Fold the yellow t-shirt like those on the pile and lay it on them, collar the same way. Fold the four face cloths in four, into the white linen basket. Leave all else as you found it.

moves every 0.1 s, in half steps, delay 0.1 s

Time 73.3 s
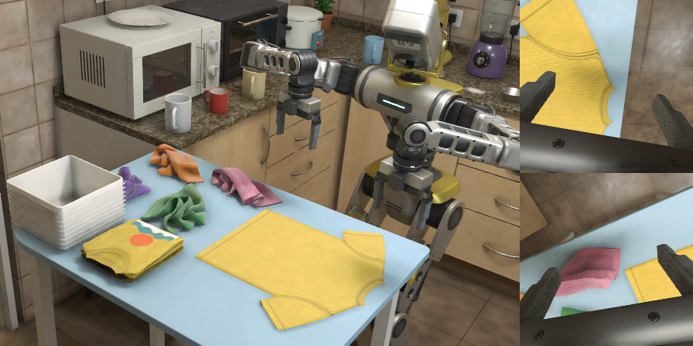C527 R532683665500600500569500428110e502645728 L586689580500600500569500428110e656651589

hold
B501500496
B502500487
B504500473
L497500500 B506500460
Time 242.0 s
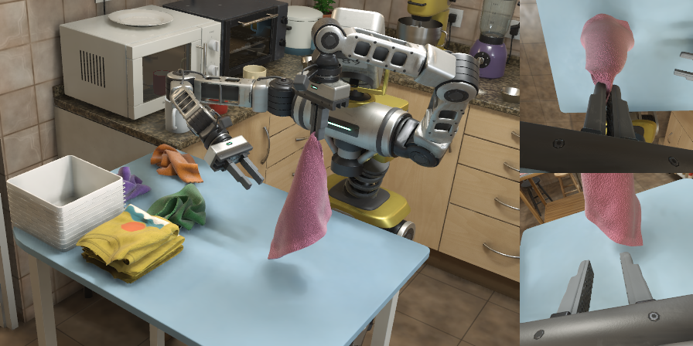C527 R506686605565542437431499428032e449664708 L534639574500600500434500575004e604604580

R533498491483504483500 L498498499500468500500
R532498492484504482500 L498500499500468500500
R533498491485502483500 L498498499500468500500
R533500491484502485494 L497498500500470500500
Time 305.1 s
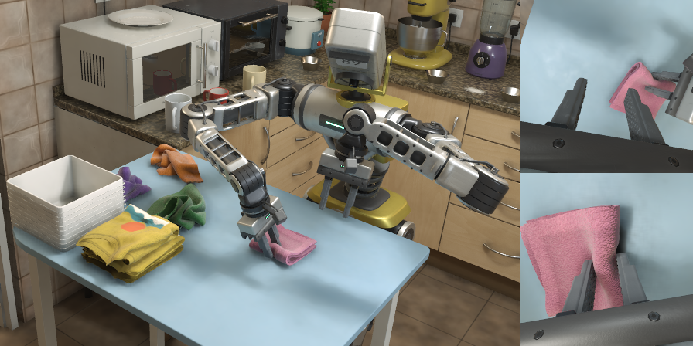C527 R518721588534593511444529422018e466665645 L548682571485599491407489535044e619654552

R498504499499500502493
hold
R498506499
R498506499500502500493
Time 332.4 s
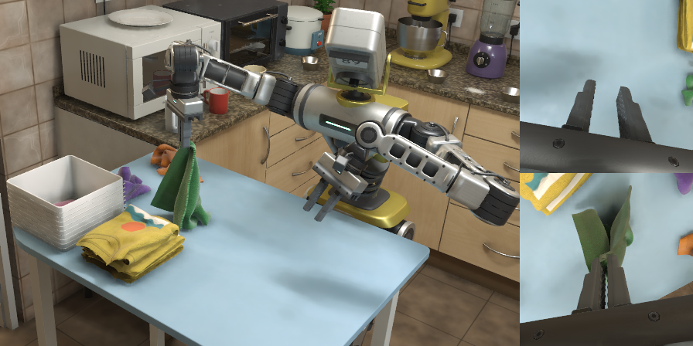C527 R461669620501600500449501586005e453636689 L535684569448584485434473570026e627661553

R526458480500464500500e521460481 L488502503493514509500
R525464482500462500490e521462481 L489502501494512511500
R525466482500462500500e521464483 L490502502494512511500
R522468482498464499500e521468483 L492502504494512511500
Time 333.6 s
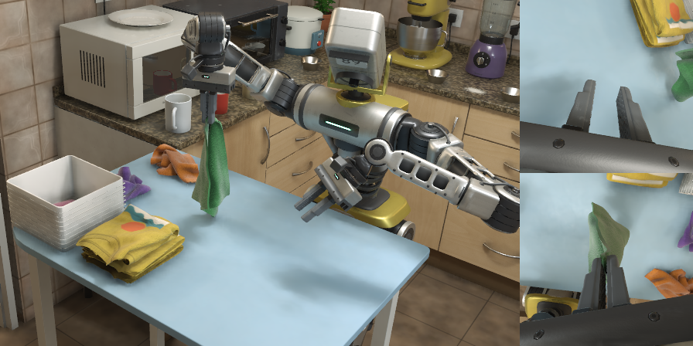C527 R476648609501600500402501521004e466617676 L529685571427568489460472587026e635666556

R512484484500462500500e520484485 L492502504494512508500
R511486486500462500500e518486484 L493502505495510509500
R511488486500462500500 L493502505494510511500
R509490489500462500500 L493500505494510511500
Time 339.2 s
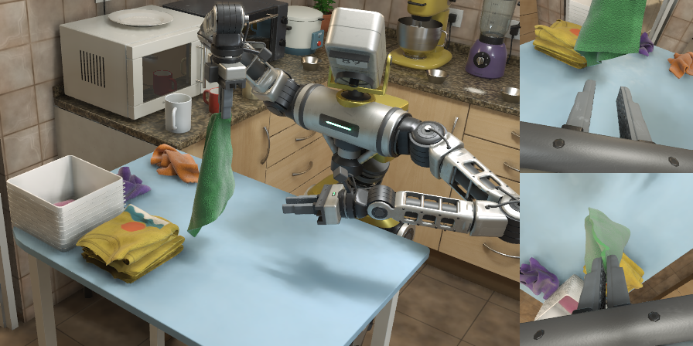C527 R485640597501600500541500409004e477612663 L522687585407524526527500596026e644675561

hold
hold
hold
hold
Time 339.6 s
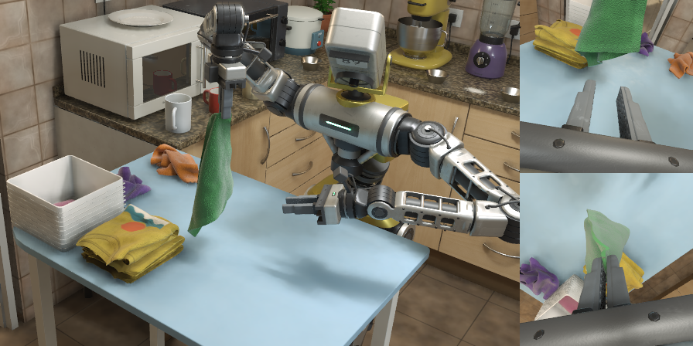C527 R485640597501600500541500409004e477612663 L522687585407524526527500596026e644675561

hold
hold
hold
R500500500500506500500
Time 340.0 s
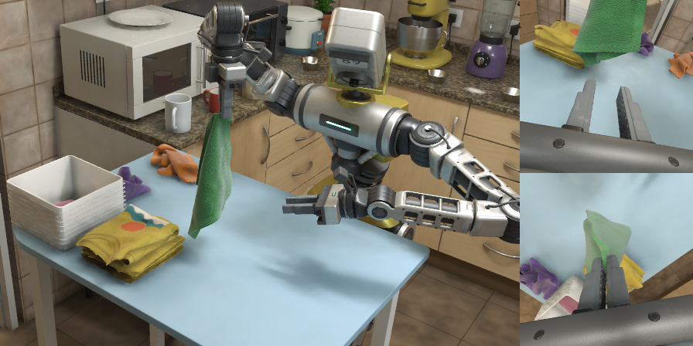C527 R485640597501600500541500409004e477612663 L522687585407524526527500596026e644675561

R500498500500516500500 L497498500
R500498500500524500500 L496496502
R502498501500530500500 L493496502
R502498501500534500500 L493496502
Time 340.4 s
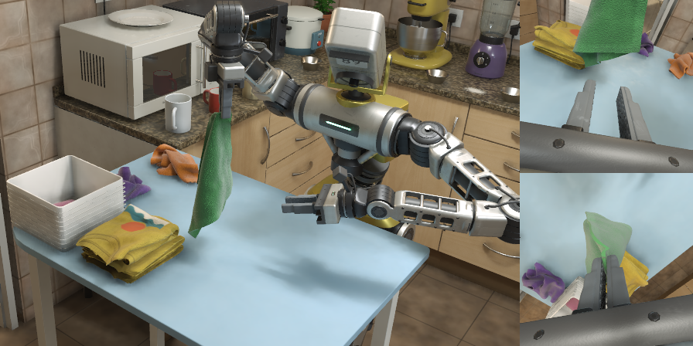C527 R485639597501600500531500405004e477611664 L521687585407524526527500596026e644675561

R500498500499534502500 L494498501
R498498499499534502500 L494498501
R501498498500534500500 L493496502
R501498498500536500500 L493496502
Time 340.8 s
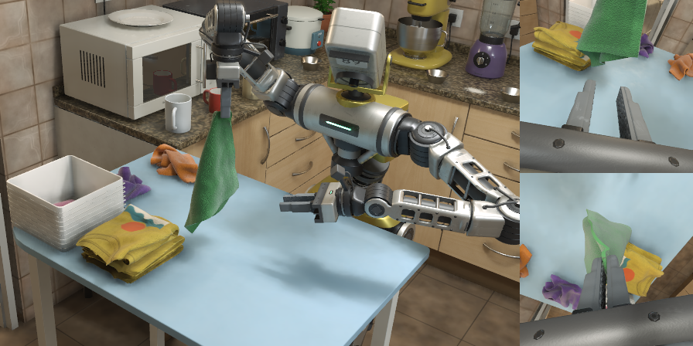C527 R485639597500600500507500400004e478610664 L520686586407524526527500596026e642675560

R500500500500536500500 L494496501
R500498500500534500500e509490505 L492496501
R500498500500534500500 L492496501
R500498500500534500500 L492496501
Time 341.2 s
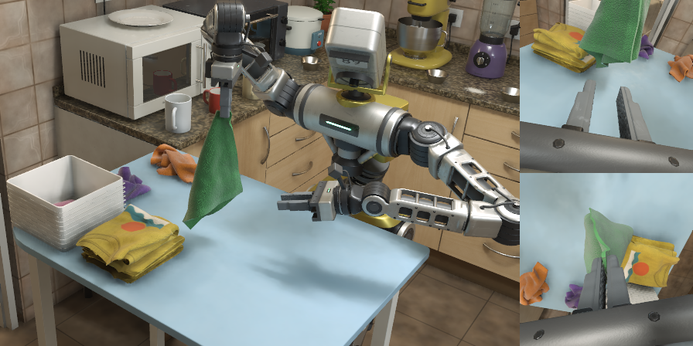C527 R485639597500600500482500402004e479609665 L518686586407524526527500596026e641676559

R500500500500534500500 L492496501
R500500500500534500500 L492498501
R500500500500534500500 L493498502
R500500500500534500500 L493498502
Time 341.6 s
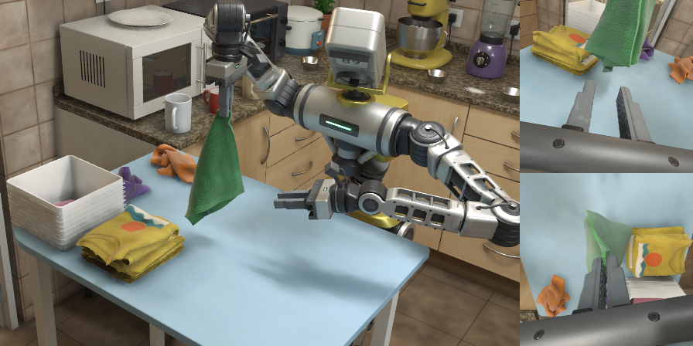C527 R485639597500600500458500409004e480608665 L516685586407524526527500596026e639676558

R500500500500534500500 L492498501
R500500500500534500500 L490498500
R500500500500534500500e510492503 L489496501
R500500500500534500500 L490496502
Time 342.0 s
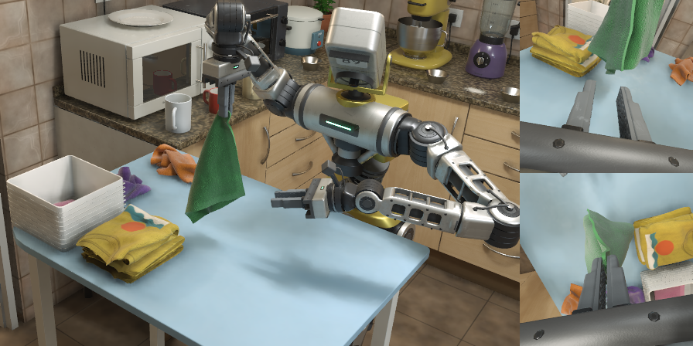C527 R485639597500600500437500422004e481607665 L515684586407524526527500596026e637677558

R500498500500534500500 L492498501
R500498500500534500500 L490498500
R500500500500534500500 L489498501
R500500500500536500500 L489498501
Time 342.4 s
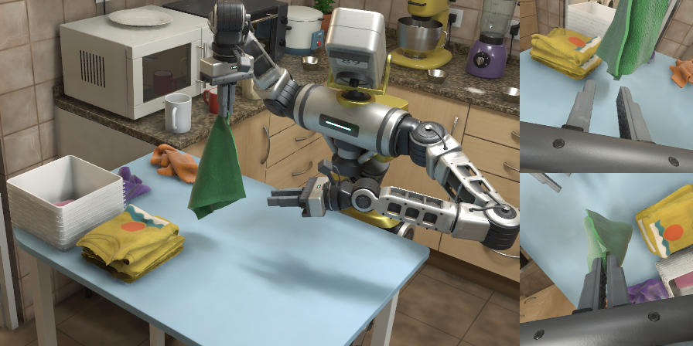C527 R485639597500600500420500440004e483606666 L512684586407524526527500596026e634677557

R500500500500534500500 L489498501
R500500500500534500500 L489498501e485498496
R500500500500534500500 L489498501e485496496
R500500500500526500500 L490498500501500498500
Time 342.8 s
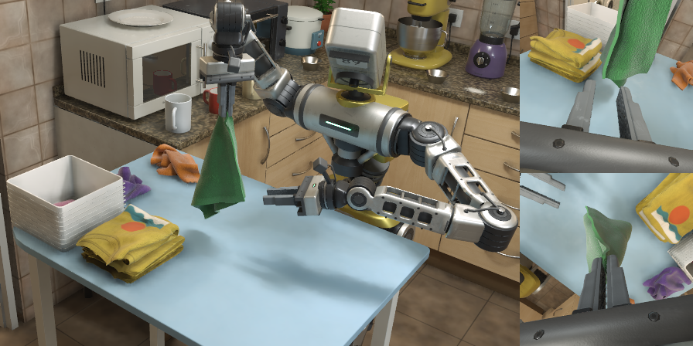C527 R485639597500600500408500462004e484605666 L510683587407524526527500596026e631678556

R500500500500518500500
R500500500500510500500 L497500500
hold
hold
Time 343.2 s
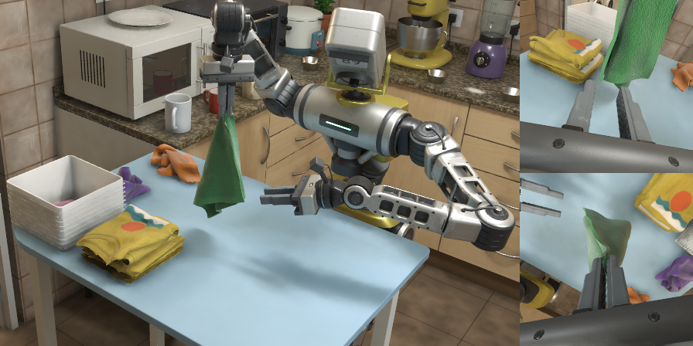C527 R485639597500600500403500475004e485604666 L509683587407524527527500596026e630677555

hold
hold
hold
hold
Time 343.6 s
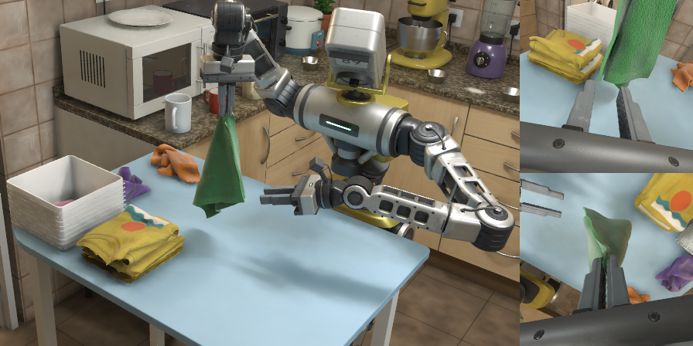C527 R485639597500600500403500475004e485604666 L508683587407524527527500596026e630677555

hold
hold
hold
hold
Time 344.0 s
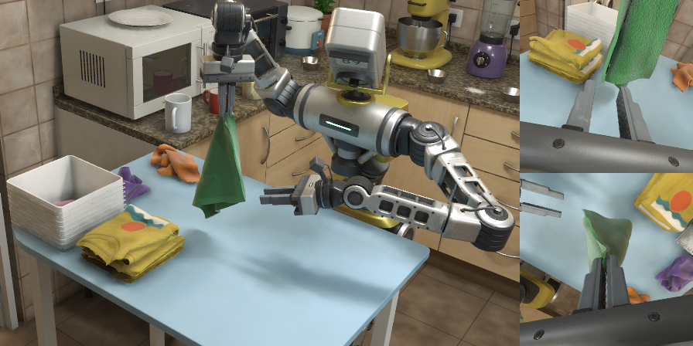C527 R485639597500600500403500475004e485604666 L509683587407524527527500596026e630677555

hold
hold
L493500499
L484502500
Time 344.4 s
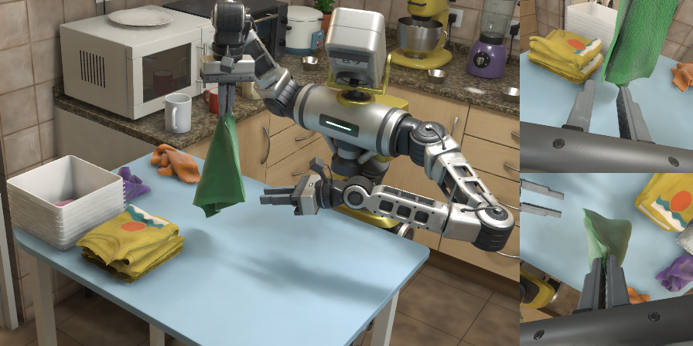C527 R485639597500600500403500475004e485604666 L508683587407524527527500596026e630677555

L473504502
L468506502
L468506502
L468506505
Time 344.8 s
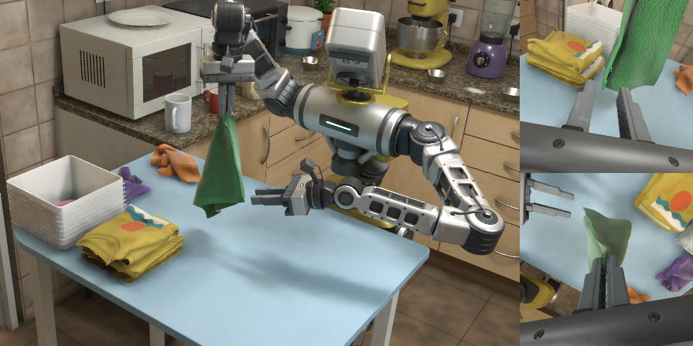C527 R485639597500600500403500475004e485604666 L503684587407524527527500596026e624679555

L468506505
L468506508
L468506508
L470508509
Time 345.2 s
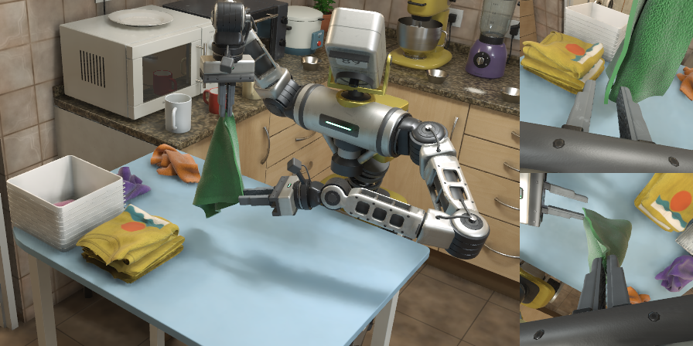C527 R485639597500600500403500475004e485604666 L496685589407524527527500596026e617682554

L477506507
L483504505
L492502504
hold
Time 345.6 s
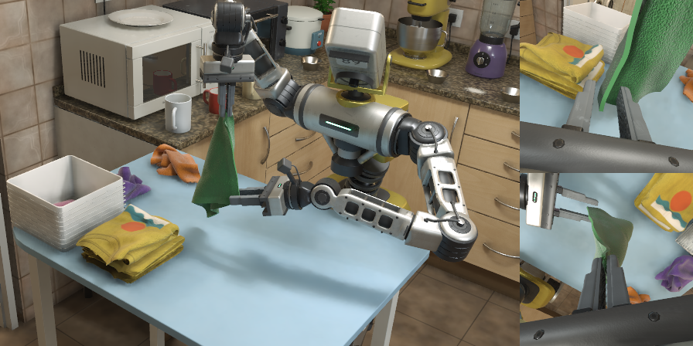C527 R485639597500600500403500475004e485604666 L491687590407524527527500596026e611685555

L500500500
hold
hold
hold
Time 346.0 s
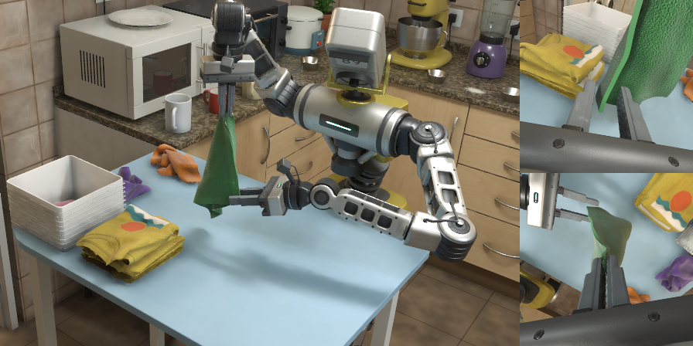C527 R485639597500600500403500475004e485604666 L491687590407524527527500596026e611685555

hold
L500500500500500500487
hold
hold
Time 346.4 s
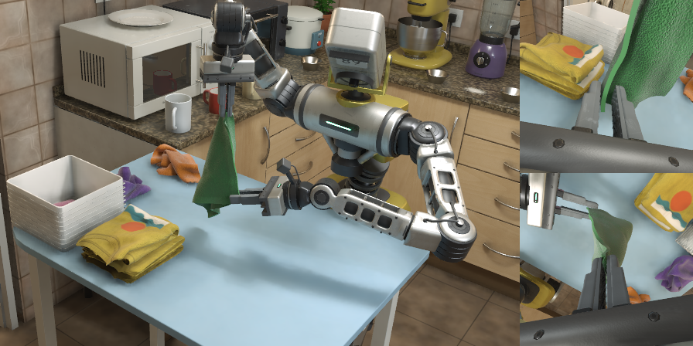C527 R485639597500600500403500475004e485604666 L491687590407524527527500596013e610685555

hold
L500500500500500500494
L500500500500500500494
L500500500500500500495
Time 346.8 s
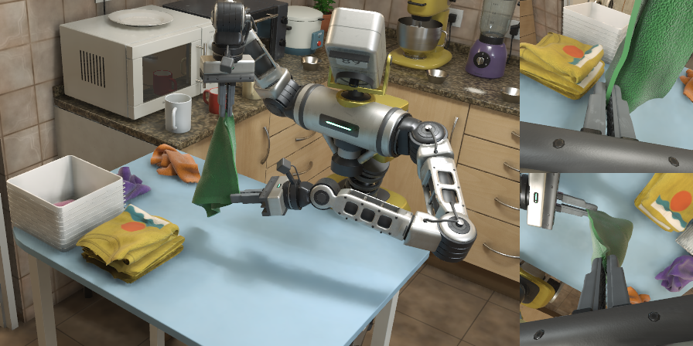C527 R485639597500600500403500475004e485604666 L491687590407524527527500596004e610685555

hold
hold
hold
hold
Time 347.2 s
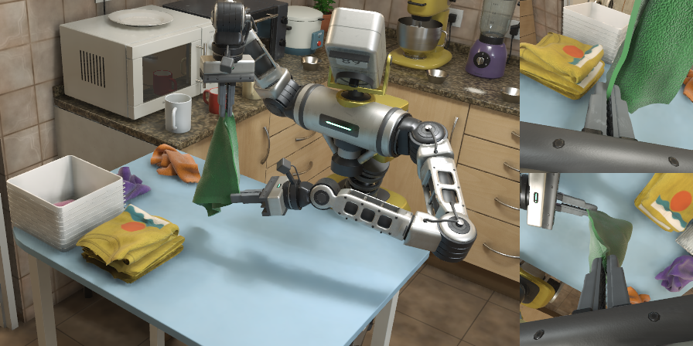C527 R485639597500600500403500475004e485604666 L491687590407524527527500596003e610685555

hold
hold
hold
hold
hold
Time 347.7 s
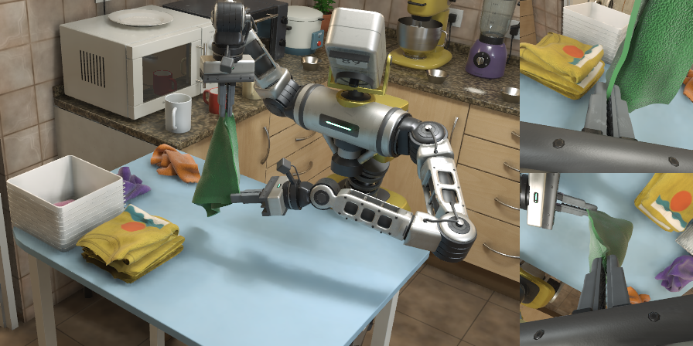C527 R485639597500600500403500475004e485604666 L491687590407524527527500596003e610685555

hold
hold
R503500500500500500500 L512498497497506495500
R507500498500498500500 L526498493493512489500
R514500496500494500500 L540494486493518484500
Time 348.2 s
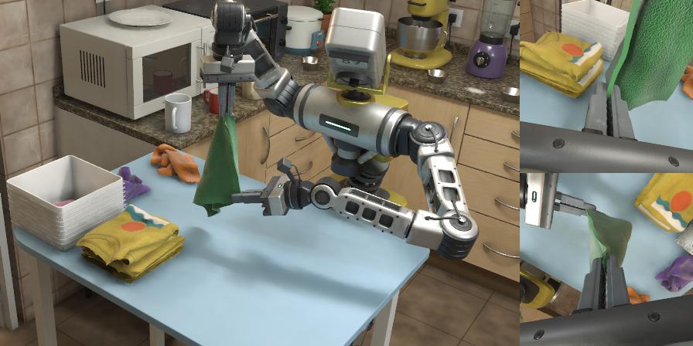C527 R485639597500600500403500475004e485604666 L493686590408527529530501595003e611683554

R519500495500492500500 L547492483491524480500
R519500495500492500500 L549488480491526480500
R521500496500492500500 L549488480491528480500
R522500495500492500500e512494497 L546488475491528480500
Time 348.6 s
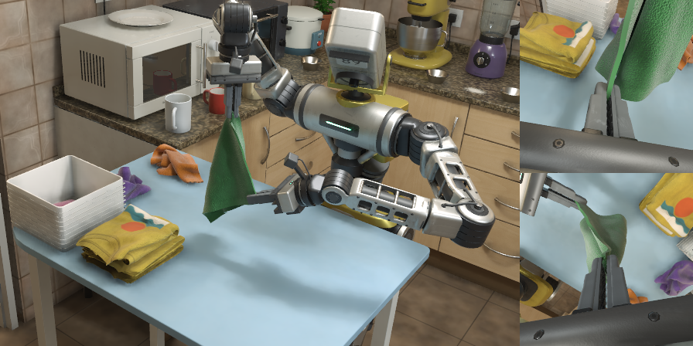C527 R489639596500600500405500469004e486604665 L502685586418541540545501589003e617674552

R522500495500490497500 L542486473489530481500
R524500496498490496500 L541484468488530483500
R527500496498490496500 L539484464487530484500
R529500495497488498500 L536482462487532487500
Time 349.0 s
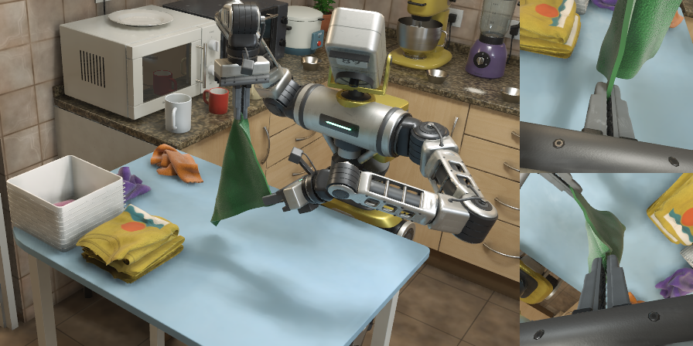C527 R494639595502600499407501463004e487603665 L511681579435555552563501578003e617671552

R532500495495488496500 L534482458487532487500
R532500495497488495500 L531484455487530487500
R532502495497488495500 L529484457486530486500
R535504495497488495500 L525484459484530488500
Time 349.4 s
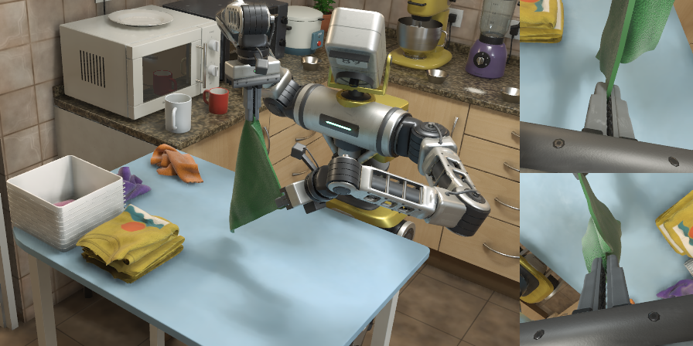C527 R501639594505600497411503455004e488603665 L518678570452565559579501562003e612666551

R535504495495488493500 L524484458485530490500
R536504493495486493500 L522484456483532492500
R538506494494486495500 L521482458483532492500
R541510494494486495500 L517484460483532492500
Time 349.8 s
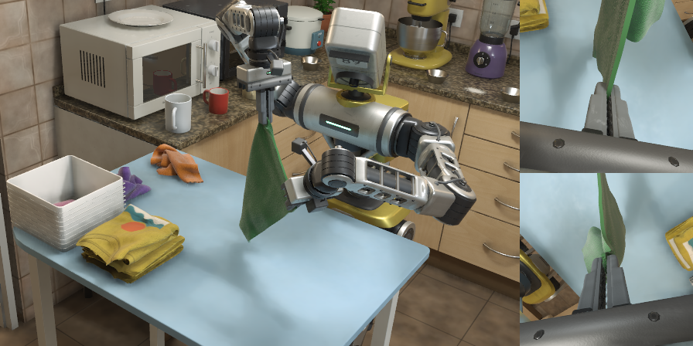C527 R509640592509599494415504447004e488603664 L523674561471575560591502542003e603660551

R541510494494486495500e506498499 L514484460485530493500e454454512
R539510493495486493500e507498498 L509486463484530495500e456448516
R539510493495488493500 L505486468481530495500e455448518
R538512494492488494500 L501488473480530497500e460446522
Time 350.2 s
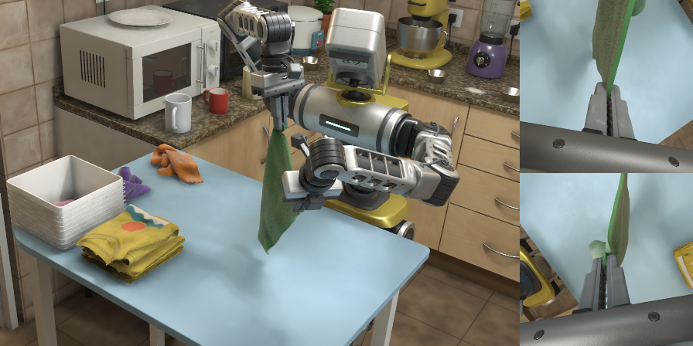C527 R516642591513599491420505440004e489603664 L526671554485581557597501524003e594651554

R538514494492488494500 L499488476480530499500e466440524
R538514494492488494500 L499486476482530501500e468442528
R539516493492488494500 L496486476479530501500e466450529
R539518493492488494500 L495490478479530501500e469462529
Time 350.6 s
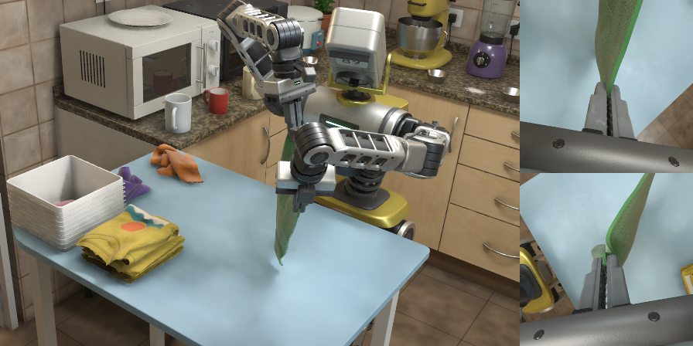C527 R525645590519597486426504432004e489603663 L526667547499589545600501499003e586639559

R538518494492488494500 L497492482479530501500e476470524
R536518493492488494500 L497494485480530502500e485474519
R536520493492488494500 L496496489480528502500
R536522493492490494500 L494498495479528504500
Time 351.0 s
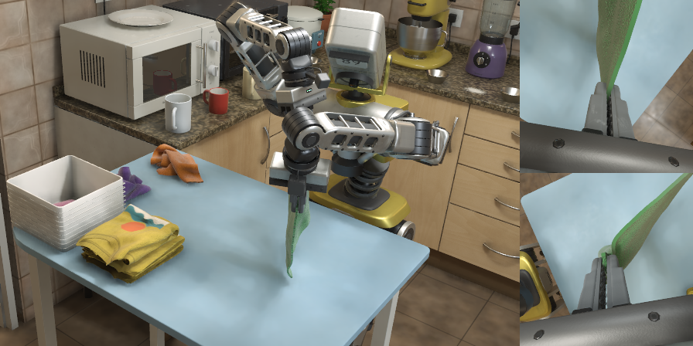C527 R533649588524595482432504426004e488604662 L525666544506595530597501478003e581632564

R535524492491492493500 L491500498478528508500
R535526492491492493500 L493500499480528509500
R532526492491492493500 L492500501481528511500
R532528492492492494500 L486500504481528511500
